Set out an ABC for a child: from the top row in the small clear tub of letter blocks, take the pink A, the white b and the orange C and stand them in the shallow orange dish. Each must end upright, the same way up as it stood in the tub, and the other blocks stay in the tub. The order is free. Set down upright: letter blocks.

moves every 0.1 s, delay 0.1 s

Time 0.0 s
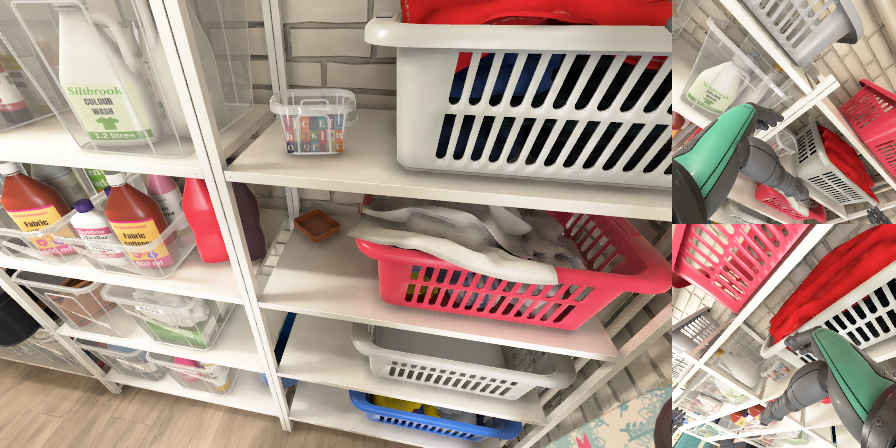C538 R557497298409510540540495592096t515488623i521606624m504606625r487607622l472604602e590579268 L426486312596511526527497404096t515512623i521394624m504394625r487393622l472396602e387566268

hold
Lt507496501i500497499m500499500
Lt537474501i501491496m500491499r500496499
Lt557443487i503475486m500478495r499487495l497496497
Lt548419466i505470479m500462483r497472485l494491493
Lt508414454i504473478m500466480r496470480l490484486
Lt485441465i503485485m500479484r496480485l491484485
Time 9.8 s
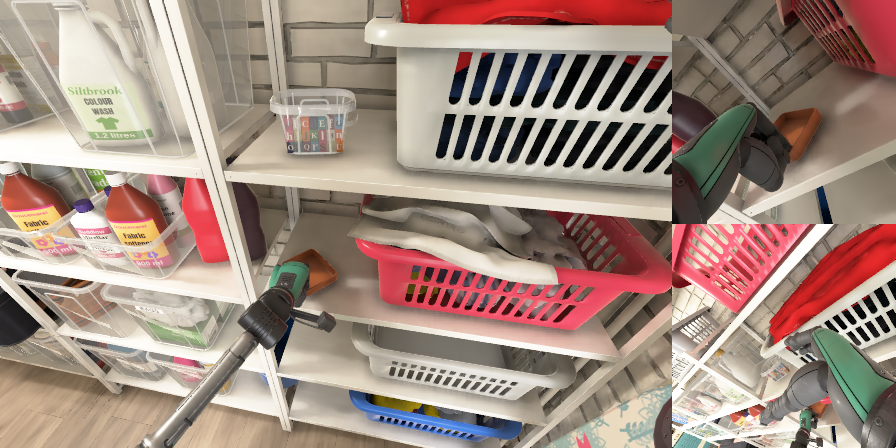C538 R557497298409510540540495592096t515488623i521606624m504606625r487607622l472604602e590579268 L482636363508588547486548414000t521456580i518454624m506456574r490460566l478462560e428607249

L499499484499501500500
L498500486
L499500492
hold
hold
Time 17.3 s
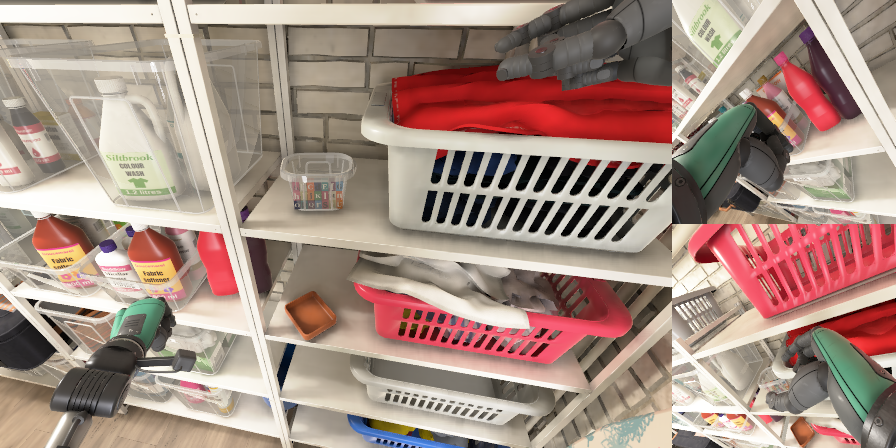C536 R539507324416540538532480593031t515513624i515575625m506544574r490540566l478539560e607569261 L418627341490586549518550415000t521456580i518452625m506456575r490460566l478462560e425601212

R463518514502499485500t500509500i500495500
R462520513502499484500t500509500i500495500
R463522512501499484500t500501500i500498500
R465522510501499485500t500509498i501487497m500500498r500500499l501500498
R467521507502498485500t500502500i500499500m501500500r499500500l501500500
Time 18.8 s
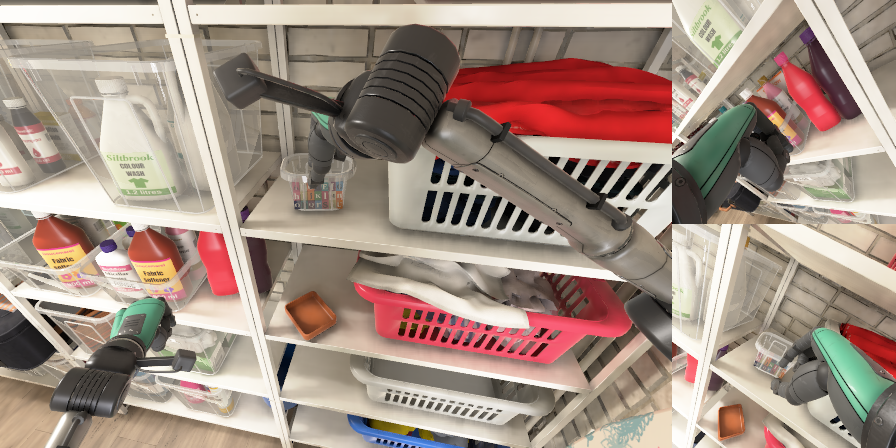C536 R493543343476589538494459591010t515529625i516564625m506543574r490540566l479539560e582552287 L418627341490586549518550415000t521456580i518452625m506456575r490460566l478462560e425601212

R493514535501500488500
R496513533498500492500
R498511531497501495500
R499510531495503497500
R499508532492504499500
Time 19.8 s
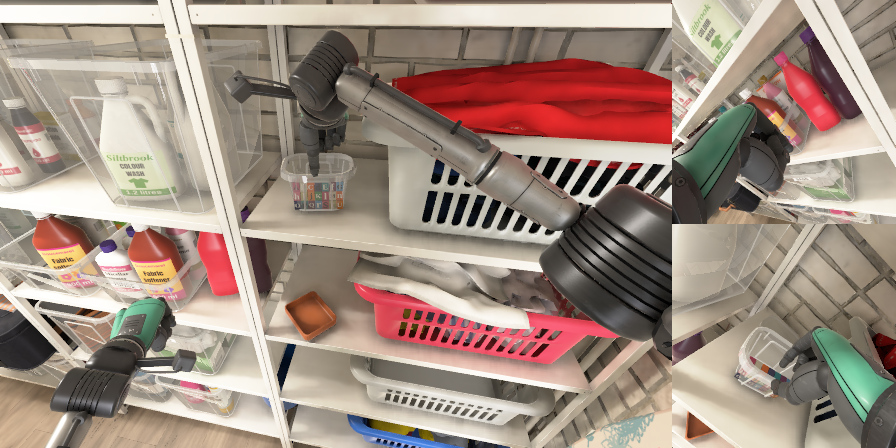C536 R491555374497598520496480598010t515529625i515564625m506543574r490540566l479539560e560540292 L418627341490586549518550415000t521456580i518452625m506456575r490460566l478462560e425602211

hold
hold
R500500501500500501500
R500502500499500500500
R500508498495500499500e499495500
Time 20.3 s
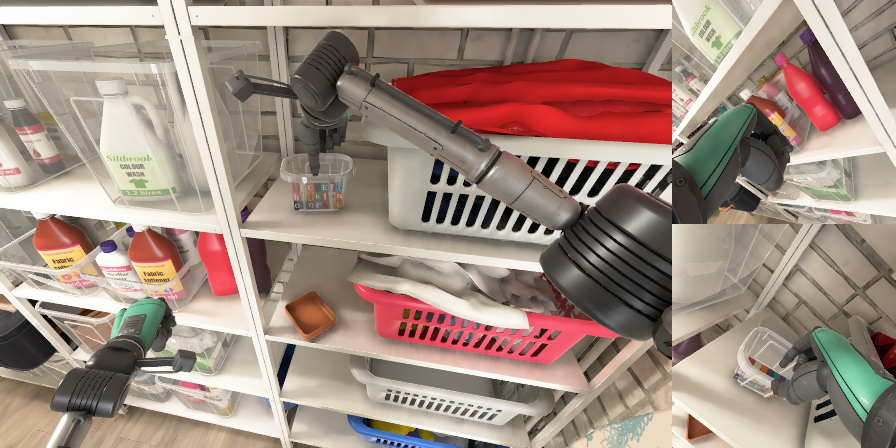C536 R491555375496598520497480598010t515529625i515564625m506543574r490540566l479539560e560540293 L418627341490586549518550415000t521456580i518452625m506456575r490460566l478462560e425601212

R500513497492500499500e498492500
R501513498492500499500e495493501
R501511499494500499500e497495500
R500505500e498497500
hold
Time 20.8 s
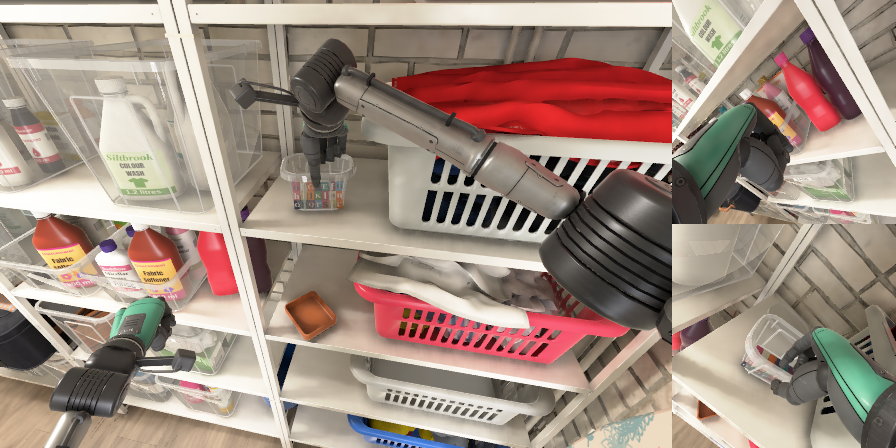C536 R491561373498600509496491600010t515529625i515564625m506543574r490540566l479539560e559537293 L418627341490586549518550415000t521456580i518452625m506456575r490460566l478462560e425602212

hold
Rt500505499i500497500
Rt500506500
Ri501496501
Rt500504500i501496500
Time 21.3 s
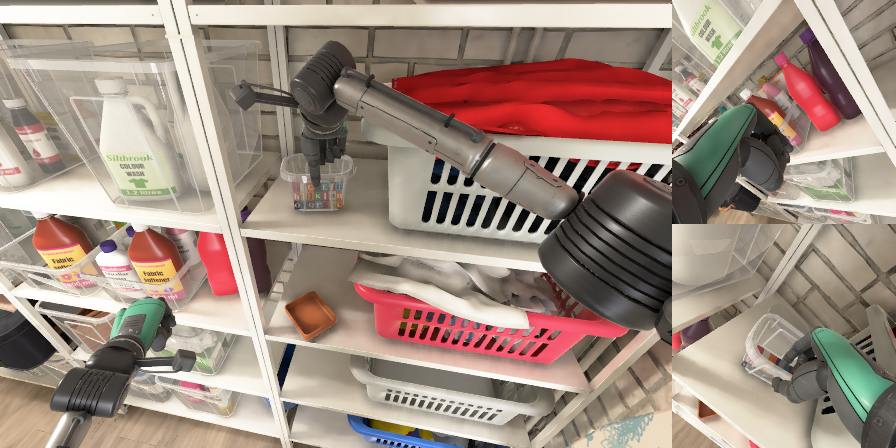C536 R491561373498600509496491600005t515534625i515562625m506543574r490540566l479539560e558537293 L418627341490586549518550415000t521456580i518452625m506456575r490460566l478462560e425601212

Rt500505500i500497500
Rt500504499i500496499
Rt500508497i501492497m500500498r500500498l500500498
Rt501511496i502487496m500500497r500500497l501500497
Rt501511496m500500497r500500497
Rt501512496m500500497r500500497l501501497
Rm500500497r500500497
Rm500500497r500500497l500500498
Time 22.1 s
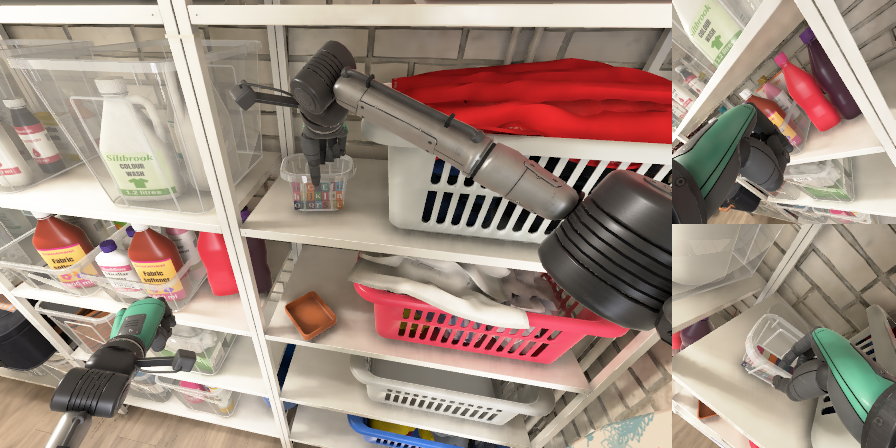C536 R491561373498600509496491600001t515536624i516560626m506544571r490540563l479539557e558537293 L418627341490586549518550415000t521456580i518452625m506456575r490460566l478462560e425601212

Rm500500497r500500497l500500498
hold
Rm500500497r500501497l500501498
hold
R500498497500502500500i502488496m500500497l500501498
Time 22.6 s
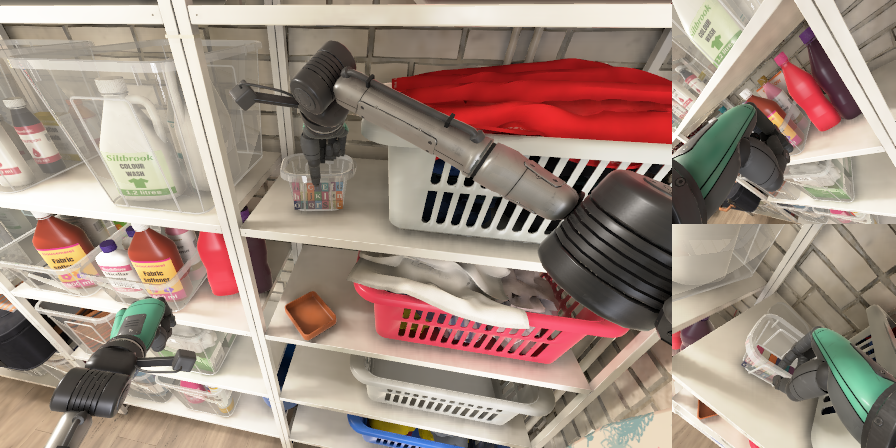C536 R491561373498600509496491600001t515536624i516560626m507544566r491541558l479540553e558537293 L418627341490586549518550415000t521456580i518452625m506456575r490460566l478462560e425601212

R500498494500504500500r499501499e502494500 Le499500500
R499498491500505500500e502492500
R498498487500506500500m500501498r499501499l500501499e502492500
R498499484499508500500e503489499 Le501500500
R498498484499509500500e501486499
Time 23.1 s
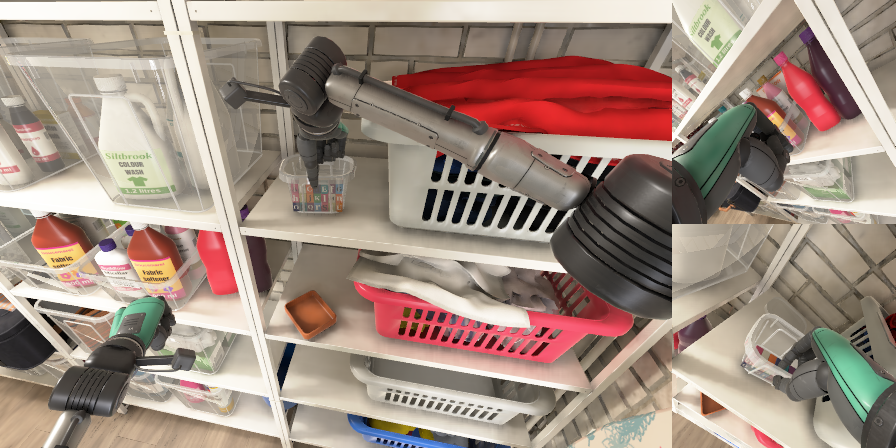C536 R490560369498600509505491599002t515536624i516560626m507545563r490542556l478542551e560533292 L418626341490586549518550415000t521456580i518452625m506456575r490460566l478462560e424601212

R498498484500509500500r500501499
R497500483500508500500
R498500485500507500500e499496500
R498499488500506500500e497492500
R499499492499505500500e498491499
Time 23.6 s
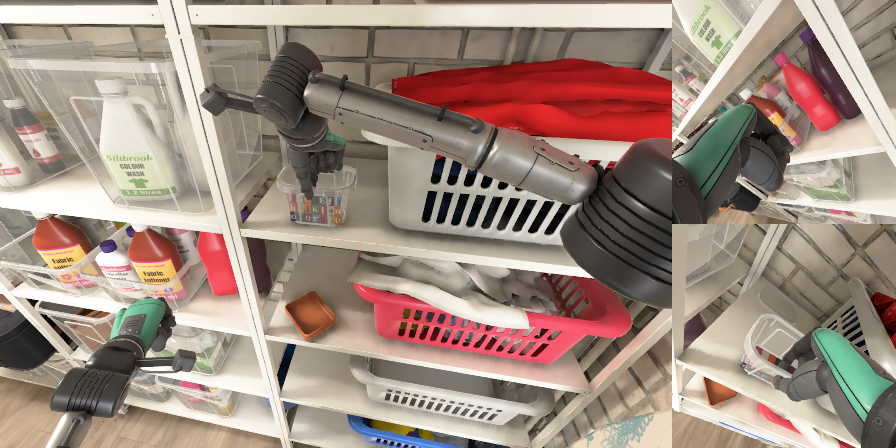C536 R489561360499600509520491598002t515536624i516560626m507545562r490542555l478542551e560530292 L418627341490586549518550415000t521456580i518452625m506456575r490460566l478462560e425602212

R499501494499503499500e498494499
Re499495499
hold
hold
hold
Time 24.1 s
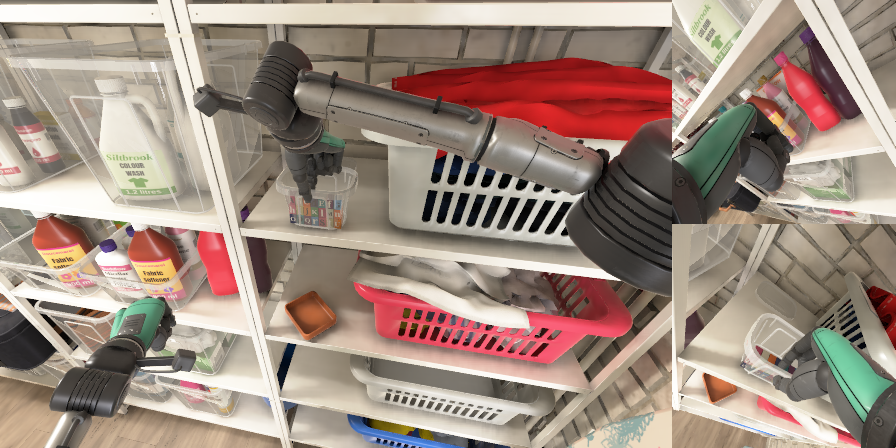C536 R489560359501600509524492597002t515536624i516560626m507545562r490543555l478542551e559527292 L418627341490586549518550415000t521456580i518452625m506456575r490460566l478462560e425601212

R500500500t501508498i501492498
Rt500502500i500498500
Rt500499500i500501500
Rt500499500i500501500
Rt500498499i500502499
Ri500502500
Ri500502500
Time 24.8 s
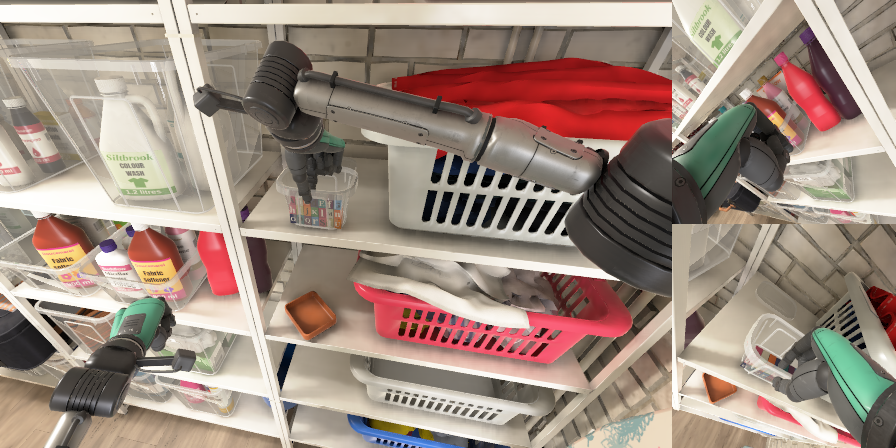C536 R489560359501600509524492597005t514533625i515562626m507545562r490542555l478542551e559527292 L418627341490586549518550415000t521456580i518452625m506456575r490460566l478462560e425601212

Rt501498500i500501500m500499503r500499502l500499502
Ri500499500m500499504r500499504l500499503
Rm500499508r500498507l501498506
R501497500m500500505r500499506l501499503
R500489500502500500500l500500502e501488498
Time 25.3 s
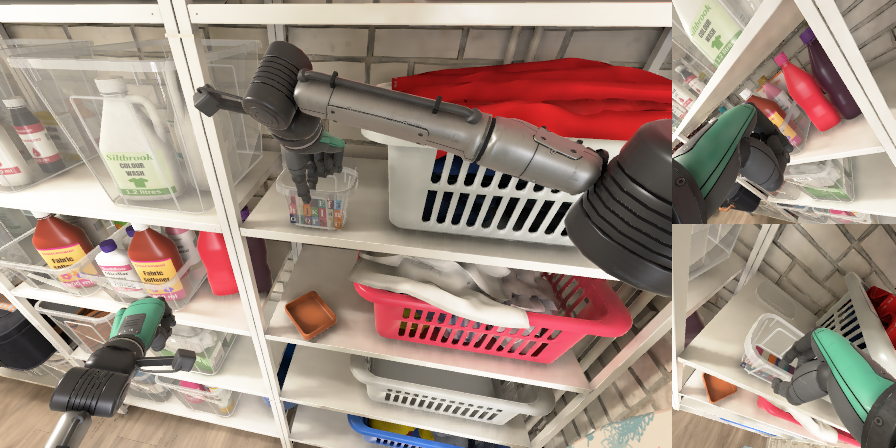C536 R489560359501600508524492597007t515531624i516563626m507543569r490540561l478540555e559527292 L418627341490586549518550415000t521456580i518452625m506456575r490460566l478462560e425601212

R498482503505501500500m499500502r500500502l500500502e498482497
R492481512510502501500r500500502e491486498
R486485521514502502500m500500502r500500502
R482491526514499501500m500500502r500500502l500500501
R483498524511497500500m500500502l500500501
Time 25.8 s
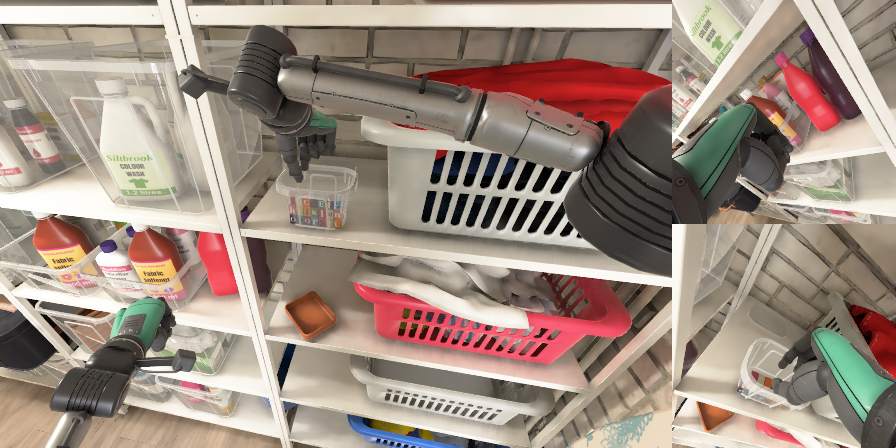C536 R484553366499597524526477594007t515531624i516562626m506544572r490540565l478540558e556522291 L418627341490586549518550415000t521456580i518452625m506456575r490460566l478462560e425601212

R490500514506498500500m500500502
hold
R501499500501500500500m500500501l501499501
hold
R501500500
